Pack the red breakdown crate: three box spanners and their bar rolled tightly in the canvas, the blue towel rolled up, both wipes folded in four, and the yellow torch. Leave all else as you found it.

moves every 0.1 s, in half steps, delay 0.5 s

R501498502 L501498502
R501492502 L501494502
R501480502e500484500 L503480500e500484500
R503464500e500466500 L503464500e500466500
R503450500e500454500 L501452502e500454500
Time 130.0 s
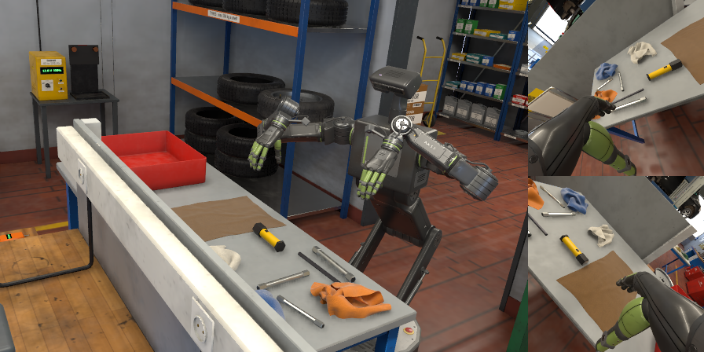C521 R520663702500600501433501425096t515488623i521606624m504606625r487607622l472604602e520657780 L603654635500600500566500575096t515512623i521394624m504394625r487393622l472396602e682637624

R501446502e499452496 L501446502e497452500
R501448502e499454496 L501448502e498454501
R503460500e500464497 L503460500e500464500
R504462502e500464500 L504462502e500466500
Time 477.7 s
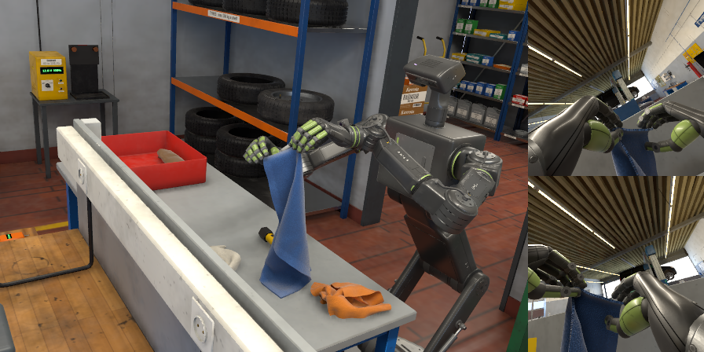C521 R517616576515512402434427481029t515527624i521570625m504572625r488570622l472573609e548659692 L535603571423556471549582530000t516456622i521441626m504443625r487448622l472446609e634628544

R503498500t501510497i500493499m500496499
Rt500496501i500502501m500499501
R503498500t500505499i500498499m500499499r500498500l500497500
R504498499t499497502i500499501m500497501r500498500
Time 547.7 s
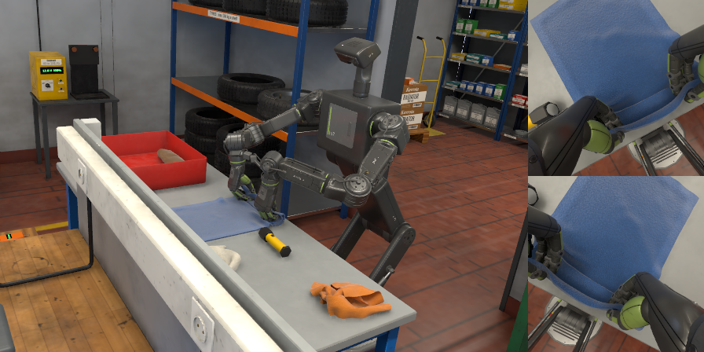C521 R506700711565573521437567460005t515535625i521555626m504556624r488557622l473552609e504661784 L527699678546573550562433540003t516461624i521443626m504442625r488442621l473445609e592659643

R499496498490500516500t500498500i500501500m500501500r500502500 L500498500490500516500t500501500i500499500m500499500r500499500l500498500
R499498498492500512500t500494500i500506500m500506500r500506500l500508500 L499496498493500511500t500505500i500494500m500494500r500493500l500493500
R499498498495500509500t500499500i500502500m500502500r500502500l500503500 L499496498495500509500t500501500i500499500m500499500r500498500l500499500
R497498500496500508500t500493500i500507500m500507500r500507500l500507500 L497498500496500508500t500506500i500493500m500493500r500493500l500493500
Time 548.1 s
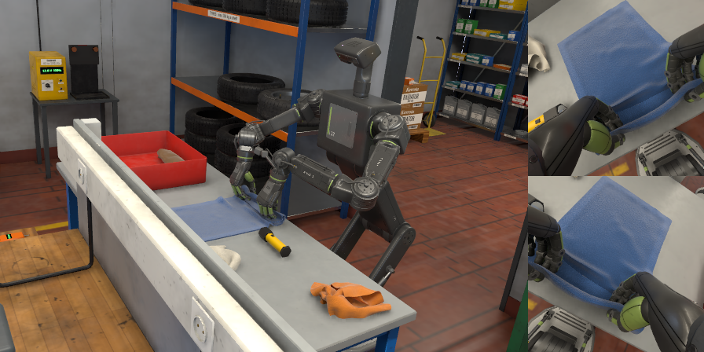C521 R506699711550586512427549453009t515535624i521559625m504558625r487559622l473558609e504662791 L527699678532586540573451547010t515465625i521441626m504440626r488440622l473439609e598660640

R496498498495500507500t500498500i500502500m500502500r500502500l500501500 L496500498495500507500t500502500i500498500m500498500r500498500l500499500
R496498498495500507500t500493500i500507500m500507500r500507500l500507500 L497498497497500505500t500507500i500493500m500493500r500493500l500493500
R497498497495500507500t500498500i500502500m500502500r500502500l500501500 L499498498497500505500t500502500i500498500m500498500r500498500l500499500
R499498498t500493500i500507500m500507500r500507500l500508500 L499500498497500505500t500507500i500493500m500493500r500493500l500492500
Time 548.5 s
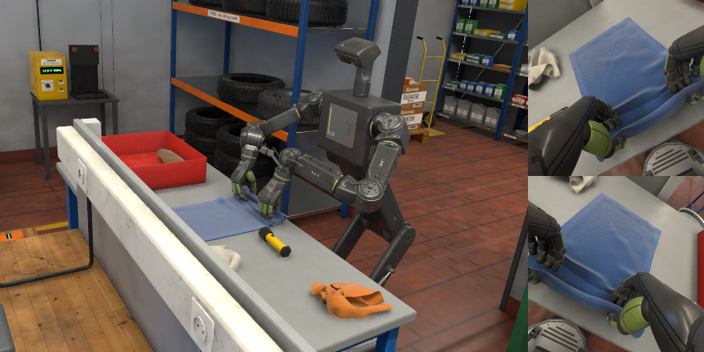C521 R505699710539592504421535450020t515529624i521564625m504564625r487565622l473567609e504663795 L526698677520592533579465550021t515471625i521435626m504435626r487435622l472433609e602661639

R499500498500500503500t500498500i500501500m500502500r500502500l500501500 L496500498498500504500t500501500i500498500m500498500r500498500l500499500
R496500498t500493500i500506500m500507500r500506500l500507500 L496500498t500507500i500494500m500494500r500494500l500493500
R497502497500500497500t500499500i500501500m500501500r500501500l500501500 L496502498503500497500t500501500i500499500m500499500r500499500l501500500
R497504497504500492500t500494500i500505500m500506500r500505500l500506500 L496504498504500492500t500506500i500495500m500495500r500495500l500494500
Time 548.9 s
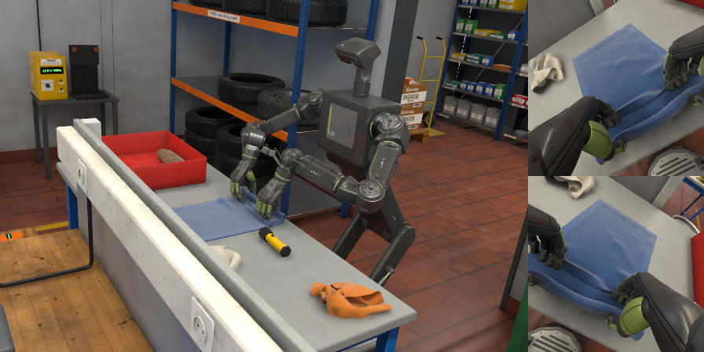C521 R503699709533594501419529448030t515524624i521570625m504570625r487570622l472572610e504663796 L524698677515594530580470551031t515476625i521430626m504430626r487430622l472428609e603661639

R496506498508500488500t500499500i500501500m500502500r500501500l500501500 L496504498507500487500t501500500i500501500m500499500r500499500l500500499
R496506498509500485500r500502500 L499506498509500485500t501501500i500500499m500498500r500498500l500499500
R500506500508500488500t500502500r500500501l500501500 L499504498508500488500t500497500i500502500m499500500r500501500
R501506502507500489500t500506500i500498500m500501501r500496500l500494500 L503504500507500489500t500495499i500502499r500506500l500507500
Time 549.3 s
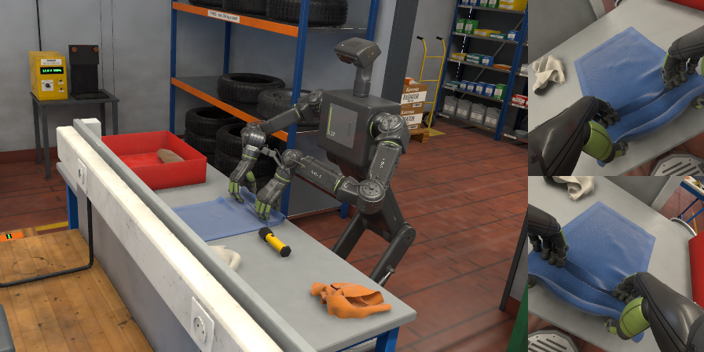C521 R503700709532595501419528448040t515519624i521575625m504575625r487575622l472577610e505664796 L523699676514595530581472552041t514481625i521425626m504425626r487425622l472423609e603662639

R503506503507500489500t501513498i500494499m500499500 L504506502505500491500t501488498i500505500m500502500l500507500
R505508503508500488500t502520496i499490499m500496500r500497500l500493499 L504506502507500489500t501482496i500509498m500504499
R507508505508500488500t502519495i499490498m500496500r500497500l500496499 L505506503507500489500t501482496i500510499m500504500r500502500l500502500
Rt501513496i500491498m500496500r500497501l500496500 L505504503506500492500t501486496i500509498m500504500r500503500l500503500
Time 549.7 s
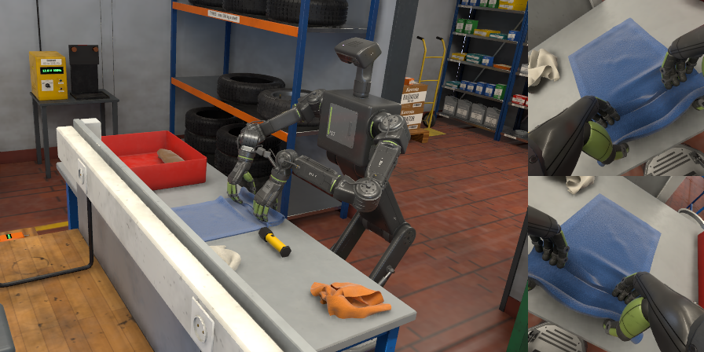C521 R502700708540592505422537450043t515517624i521576625m504575624r487575621l472579610e504663793 L523699676521591534578463550043t515483625i521424625m504425625r487424621l472421609e600661640

Rt500506499i500494499m500497501r500496501l500495500 Lt500494499i500505500r500503501l500504500
Rt499498502i500498501r500497501l500495500 Lt500501501i500502500m500502501r500504501l500505500
R505504503t499494503i500501501r500498500 Lt499505503i500499501l500504500
Rt499493503r500498500l500496500 Lt499507503i500498501r500503500l500504500
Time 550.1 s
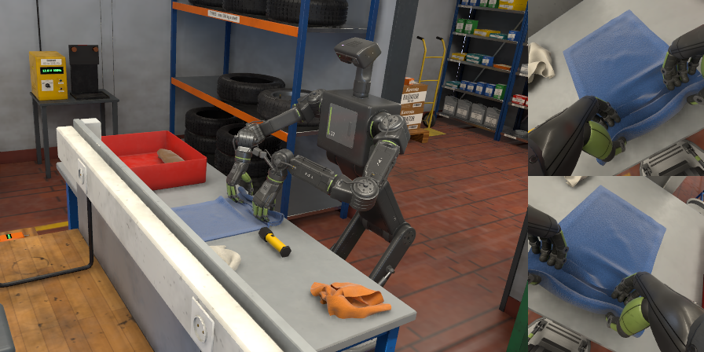C521 R502700708546588509424544452022t516532622i521569624m505570623r488570621l472573609e504662791 L523699676528588538575456548023t516469622i521431624m504430624r488430621l472428609e598660640

Rt499496501m499500501r500497500l500496500 Lt499505502i500499501m500500501r500503500l500503500
Rt500498501i500500501 Lt500502501m500500501r500503500l500503500
Li500501500m500501501
Lr500502500l500502500
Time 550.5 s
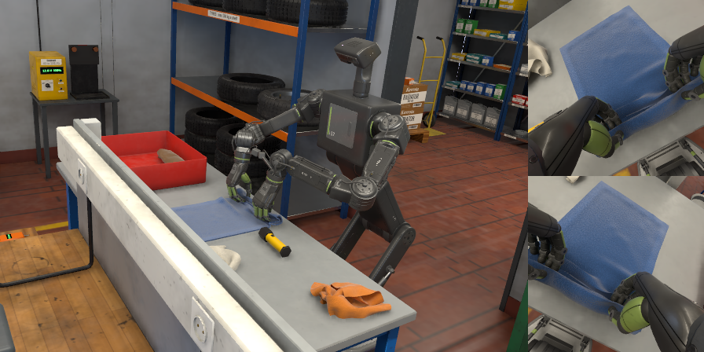C521 R502700708548587510425546452010t516539621i521563624m505565624r488564621l472567609e504662790 L523699676529587540574453547011t516461621i521437624m504434624r488435622l472432609e597660641

R504502502502500499500t500499500m500501501r500499500l500499500 Lt500501500
R503502503500500500500 L504502502498500501500
R500502500498500504500t499497501i500501500m500502501r500502501l500502500 L500502500497500505500t500503500i500498500m500498500r500497500l500498500
R497500500493500511500t499496501i500502500r500505501l500505500 L497500497493500511500t500504501i500498501r500495500l500495500
R497498500490500516500t500496501r500507501l500506500 L497498497490500516500t500505501i500497501m500497501r500494500l500494500e514498491
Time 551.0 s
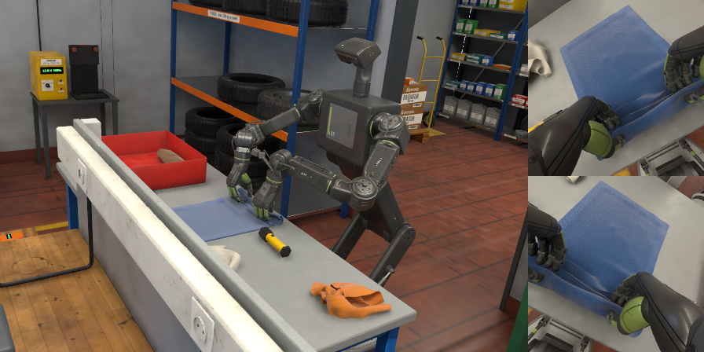C521 R502701708548587510425546452015t516533623i521564625m504564624r488561621l472563609e504662790 L523700676529587540574453547016t515467623i521437625m504436625r488439622l472437609e597660641

R498498501487500519500t500497500i500502500m500504501r499507500 L500498500488500520500m500496501r500494500l500495500
R500498500486500521500m500504501r499506500 L501496502485500523500i500498500r500495500
R501498502485500525500t500498500i500502500m500504501r499504500l500502500 L503498500483500524500m499496501r500495500
R504498502481500528500m500503501 L504498502483500527500t500501500
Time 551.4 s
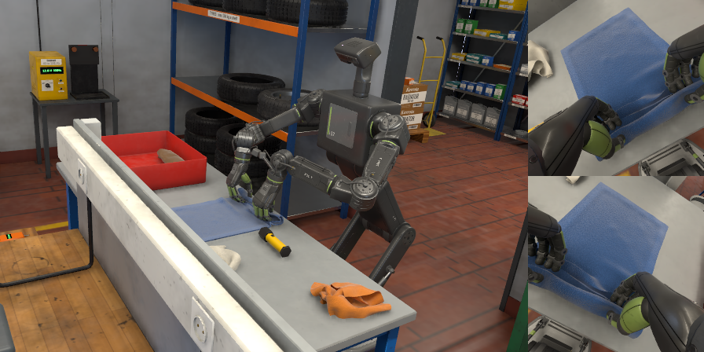C521 R502701708546588509424544452017t515531624i521564625m504563624r488560621l472563609e504662790 L522700676527588538576456548017t515468623i521437624m504437624r488439621l472437609e598660641

R505498503481502528500t500498500m500503501r501500500 L505498503483500530500i500499500m499497501r500499500l500499500
R505496503481500528500m500503501e507508531 L504496505483500530500t500501500
R505496503480500529500i500501500r500499500l500501500 L505496503483500530500t500502500i500499500m500499500l500498500
R505498503480500529500m499500500 L505496503483500530500i500499500m501501499
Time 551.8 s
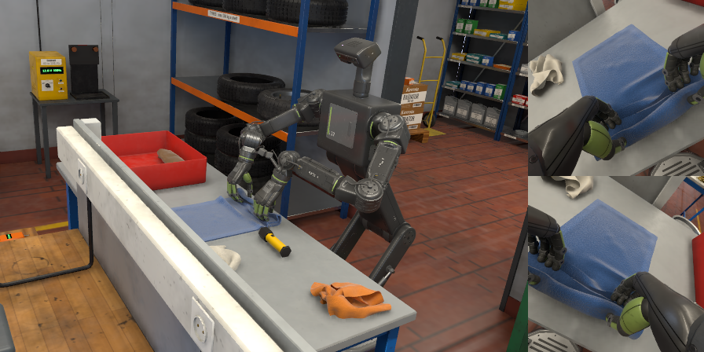C521 R501701708534594502420530449023t515528624i521566625m504566625r487567621l472568609e504664795 L522700675515594530581471551023t515472624i521434625m504434625r488434621l472431609e602661639

R505498503481500528500t500499500m500499499r500501500 L505498503481500528500i500499500m501501499
R505498503483500530500r500501500 L504500502481500528500e527516504
R505498503485500525500i500501500l500501500 L505500503485500525500i500499500r500499500
R509498505490500513500 L511498507491500515500t500501500m500499500
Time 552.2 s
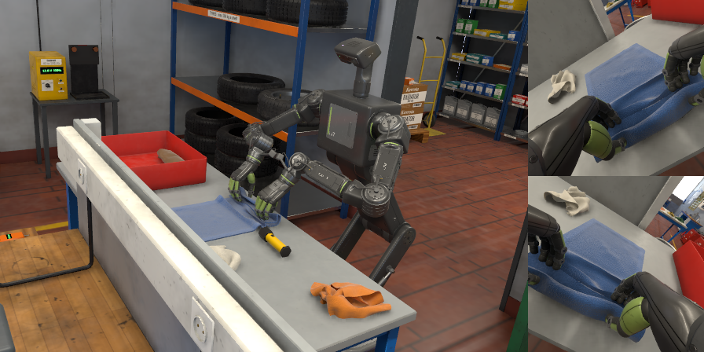C521 R500700707510599486416501446027t515526624i521567625m504569626r488569622l472570609e506666801 L521699675492598515584499554027t515473624i521433625m503431626r488431621l472430609e608664638

R512498508t500499500m500501500 L515498509497500505500i500499500l501499500
R513498510500500503500 L513498510
R513498510r500501500l500501500 L512498508500500503500t500501500
R516498510498500501500 L515496509
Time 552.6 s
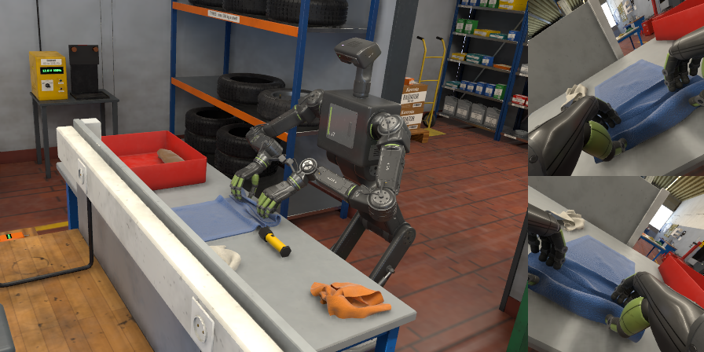C521 R501700707489596473418476447028t515525624i521568625m504569625r488569622l472571609e510670808 L521699675471596502582524552028t515475624i521432625m504432625r488431621l472429609e614668638

R516498510i500501500 L516498510498500501500i500499500m500499500
R515498509498500501500 L515498509
R513498507 L512498508498500501500
hold
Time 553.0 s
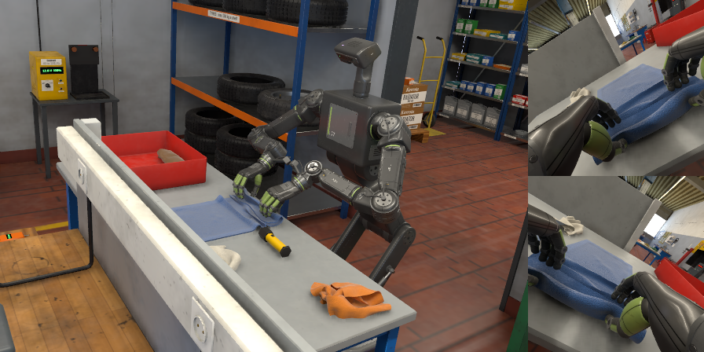C521 R503700709485594470420471448030t515524624i521569625m504569625r487569622l472571609e512672810 L524699676466594499581529551030t515475624i521431625m504431625r488430621l473428609e617670639

hold
hold
hold
hold
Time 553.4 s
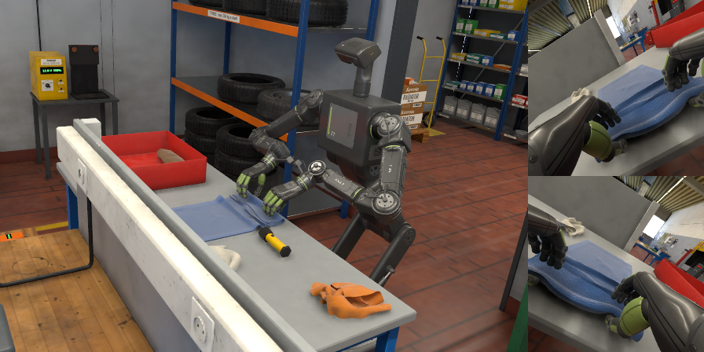C521 R506700710484594469420470448030t515524624i521570625m504570625r487570622l472572609e513673812 L526699678465594499580531551031t515476624i521430625m504430625r488430621l473428609e619671640

L503498503
hold
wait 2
R507486505498500504500t500497500i500502500m500503500r500503500l500503500 L507486505500500503500t500503500i500498500m500498500r500497500l500497500e499494496
R508474506r500502500 L509474505498500504500e498492494
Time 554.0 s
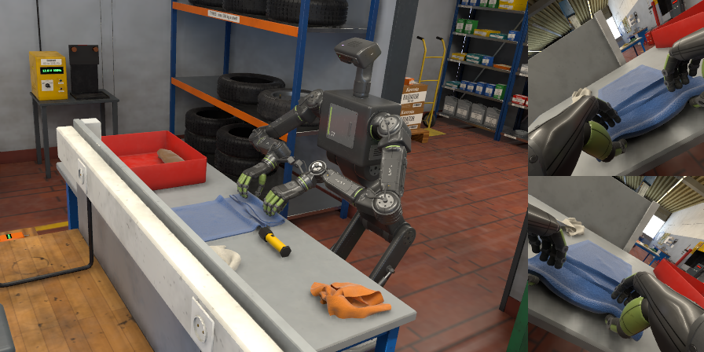C521 R506700711484594469420469449030t515524624i521570625m504570625r487570622l472572609e514673812 L527699678465594498580531551031t515476624i521430625m504430625r488430621l473428609e620671640

R501470502502500499500m500502500 L503470500500500497500t500502500e487488493
R489474493507502489500t500501500r500495500l500495500e478480479 L491474492507500489500t500498500i500501500r500504500l500504500e475482492
R480482485512500480500t501506500i500497500m500498500r500494500 L477482488512500480500t501493499i500503500m500502500r500506500l500506500
R469488481517500476500t500503500m500497500r500498500l500497500 L468488480515500475500t500497500m500503500r500503500l500502500
R464496478517500476500t501505500m500499500r500498500l501498500 L464496478515500475500t500495499i500503500m500502500
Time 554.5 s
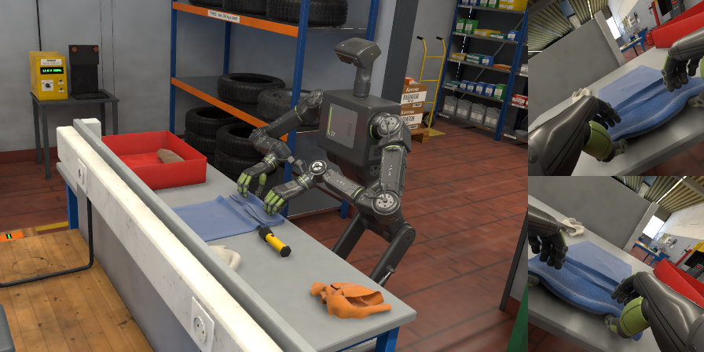C521 R507699711483593469420468449031t515524624i521570625m504570625r487571622l472573609e514673812 L527698679464593498580532551032t515476624i521430625m504430625r488430621l473428609e619671640

R463502476514500476500t500501500i500498500m500497500r500501500l501500500 L463502476515500477500t500500501i500502500m500503500r499500500l499500500
R467508478514500479500t500504499i500498500m500499500 L465508479515500480500t500496500i500503500m500501500r500501500l500501500
R472512481512500483500t500499500m500497500 L472512481512500483500t500501501i500501500m500502500r500501500
R479514486509500485500t500505499i500498500m500499500 L480514488507500487500
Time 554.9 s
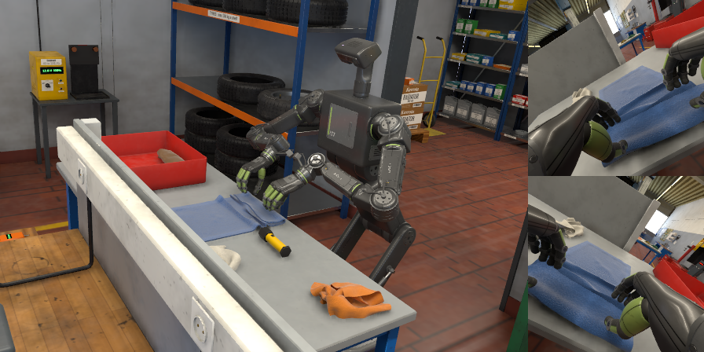C521 R505694710490596473418477448033t515523624i521571625m504572625r487569622l472571609e510669808 L526693678471596502582523552033t515476624i521429625m504428625r488431621l473429609e615667638

R487516490507500489500t500497501i500501500m500501500r500499500 L487516490505500491500
R493518495505500493500t500502500i500499500m501500500 L493518495505500493500
R497522497502500496500t500497501i500500501m500499500 L497520497503500495500
R499522498502500496500i500499500 L499522498502500496500
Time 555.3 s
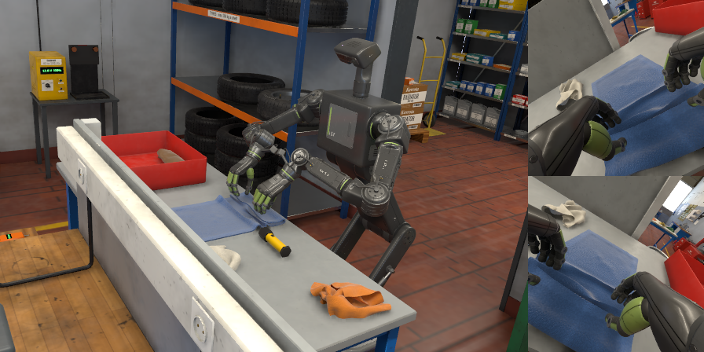C521 R497695705508599485416498446026t515527624i521568625m504569625r487568622l473570609e506665800 L518694673489598514584502554026t515473624i521433625m504432625r487432621l472430609e607663638

R500520500t500496500i500503500m499502500r500503500l499502500 L500520500502500496500t500503500i500497500m500498500r500497500l500498500e497500503
R503512503502500499500 L503510503
R505504506t500494500i500506500m500506501r500506500l500505500 L507504505500500500500t500505500i500495500m500494501r500494500l500495500
R508504506500500500500t500494500i500504500m500506501r500507500 L508504504498500501500t500505500m500494501
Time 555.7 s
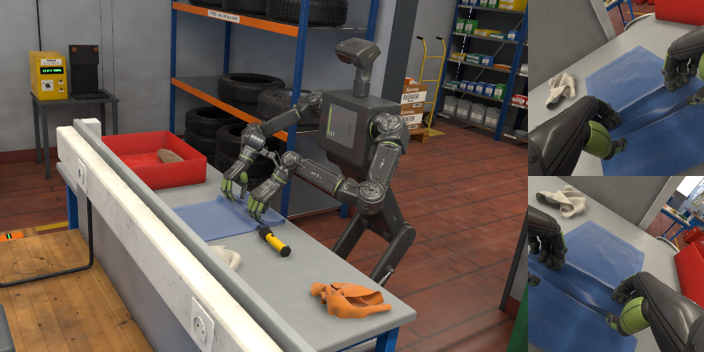C521 R494699703516598490416509446025t515528624i521567625m504569625r487568622l473570609e505665796 L515698671497598519584492554026t515473625i521433625m504433625r488432621l473430609e604663639

R508504506498500501500t500494500i500505500m500509501r500509500l500506500 L508504504498500501500t500507500i500495500m500492501r500493501l500495500
R508504506m500508501r500508500 L509504505t500507499m499491501r500493501l500496500
R507504505t500495500i500505500m500510501r500510500l500505500 L509504505500500500500t500508499i500496500m499490501r500491501l500495500
R507504505500500500500i500504500m500510501 L508504504498500501500t500507499i500496500m499490501r500492500l500496500
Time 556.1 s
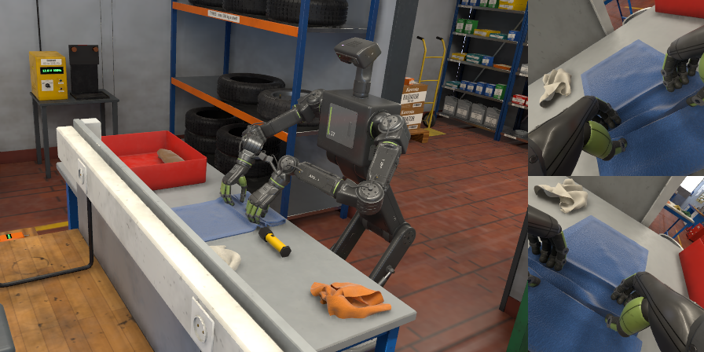C521 R494703703518598491416511446026t515526624i521568625m504567624r487567621l473571609e506666796 L514702670500598521584489553028t515475625i521432625m504433624r488432621l473429609e603663639

R507504505498500501500t500494500i500506500m500512501r500509500l500505500 L508504504t500505500i500495500m500488501r500490500l500495500
R507504505i500504500m500510501r500507501 L508504504t500502501i500496500m500489501
R507504505500500500500t500494500i500505500m500511501r500508501l500506500 L508504504501500502500t500503501i500495500m500488501r500491500l500495500
R507504505501500502500m500509501l500503500e498498507 L508504504i500496500l500496500
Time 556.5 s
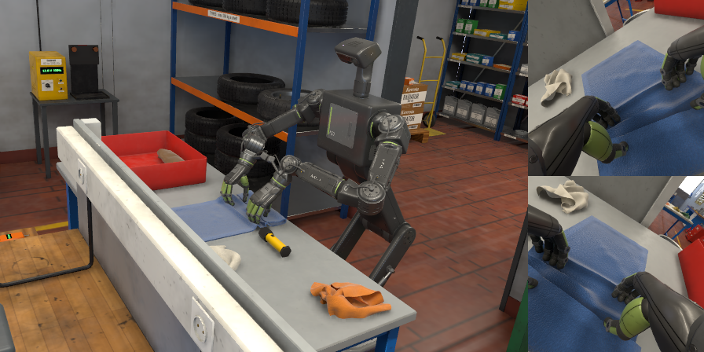C521 R495703704517598490416509446039t515519624i521574625m504574624r488576621l472577609e506666797 L516702671499598520584490553040t515481624i521426625m504427625r488425621l473423609e604663639

R508504506t500494500i500505500m499510501r500507500l500505500 L508504504500500500500t500504500i500494500m500489500r499492499l500495500
R507506505500500500500i500504500m499508501 L508504504i500495500
R505506506 L508504504498500501500i500496500r499496500l500498500
Lr500499500
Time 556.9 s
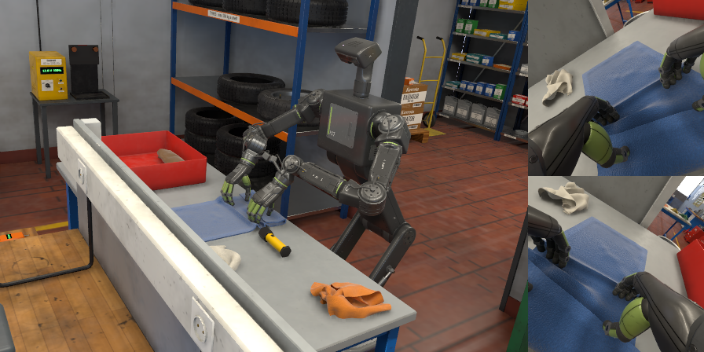C521 R496702704516598489416508446052t515514624i521580625m504582624r488584621l472582609e507667798 L517702672498598519584492553054t515488624i521420625m504418625r488416621l472418609e605664639

Rm499503501r499500500 Lm499497501r500501501
Rm499501501r499498500 Lt500496500i500502500m500500501r500507501l500503500
Rr499497500 Lt501492500i500504500m500502501r500508501
Rm499500501r500497500 Lt501488499i500506500m500504500
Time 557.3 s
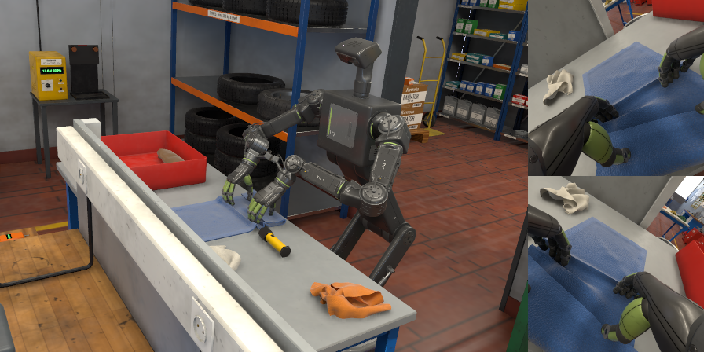C521 R497702705515598489416507446062t515509624i521584625m504589625r488590622l472587609e506666799 L518702673496598518584493553063t515491625i521414625m504411625r488409621l472412609e606664639

R503506503502502499500m499499501r500497500 Li500506500m500504500r500505500l500501500
Rm499499501r500497500 Li500506500m500504500r500506500l500503500
Rm499498501r500497500 Lt500496500i500505500m500504501r500507500l500505500
Rm499498501 Lt499499500r500506500l500505500
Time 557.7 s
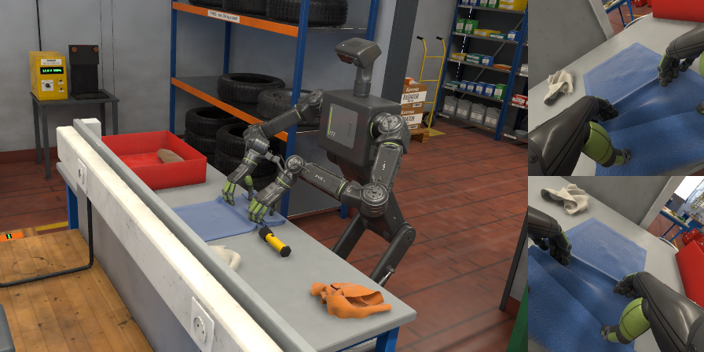C521 R498702705514598489416506446066t515507624i521586625m504591625r488592621l472589609e506666799 L518702673495598518584495553067t515492624i521411625m504409625r487408621l472411609e607665639

Rm499497501 Lm500503500r500505500l500504500
Rm499496501 Li500502500r500504500l500503500
R504506505 L500500500505498491500t500501500r500502500l500501500
Rm500496501 L497496497510498481500t500503501i500501500m499502501l500498500
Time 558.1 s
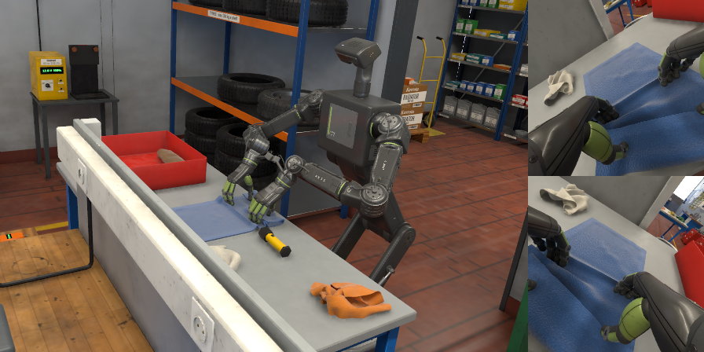C521 R497702705514598489416505446066t515507624i521586625m504590625r487588621l472589609e506667799 L518702673495598517584495553050t516481624i521418625m504413625r488416622l472415610e607664639

R504506505500500497500 L495494497514500479500t500508501i500497500m499500501r500496500l500495500
L493494495512500483500t500505501i500499500m499502501r500498500l500497500
Rr500501500 L495496497510500487500t500503500r500498500
Rm499497500 L495498497507500489500t500498500i500501500r500501500
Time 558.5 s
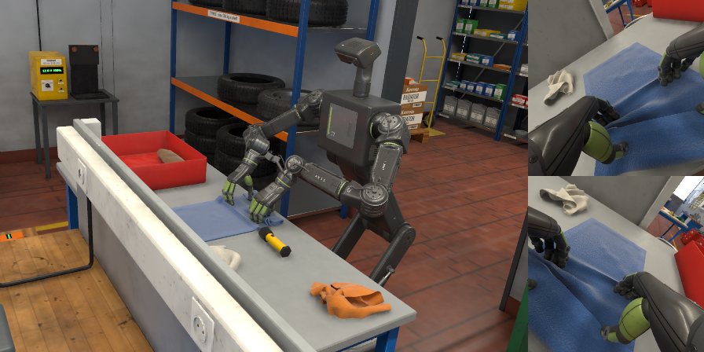C521 R497702705514598488416505446065t515507624i521586625m504589626r487586621l472589609e506667799 L518702673495598518584495553046t515480624i521421625m505418625r488422622l472421610e607664639

L496500495504500492500t500496500i500501500r500505500l500506500
L496500495503500495500t500490499i500505500m500502500
L495500497503500495500t500496500i500505500m500504500l500503500
L495500497502500496500t500500499i500501500m500500501r500503500l500503500
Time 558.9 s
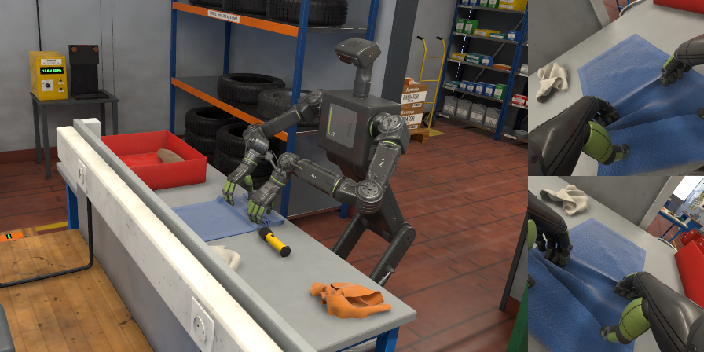C521 R497702705514598488416505446064t515507624i521586625m504587626r487586621l472589609e507667800 L517701672507597525583481553050t515484625i521420625m504420625r488421622l472418610e602662639

Rm500499500 L496500498503500497500t500496499i500503499m500502500r500504500l500504500
L497500497502500499500t500497500i500505500m500504500
L497500497498500501500m500504500r500503500l500503500
L499502498497500505500t500498501m500504501l501502500
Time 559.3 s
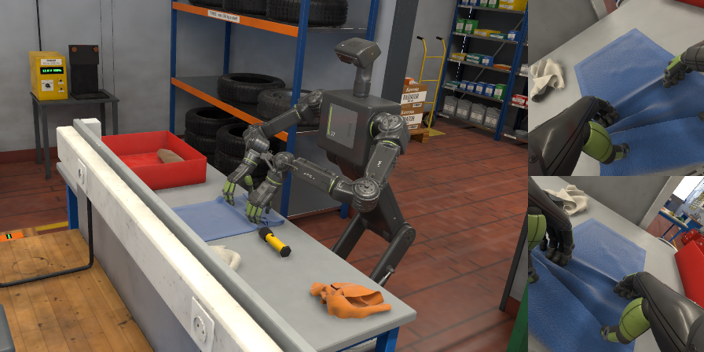C521 R497702705514598488416505446064t515507624i521586625m504586625r487587621l472589609e507667800 L516700672514595529581472552045t515482625i521421625m504423625r488424622l472422610e599661640

L501502502493500511500t500499500i500501500m500499501r500503500l501504500
Rm500500501r501500501 L504502502490500516500t500492498i500504499m500501500r500504500l500505500
L504504502488500520500t500498500i500502500r500505500l500505500
L505506503486500521500t500494499i500504499m500502500e525508493
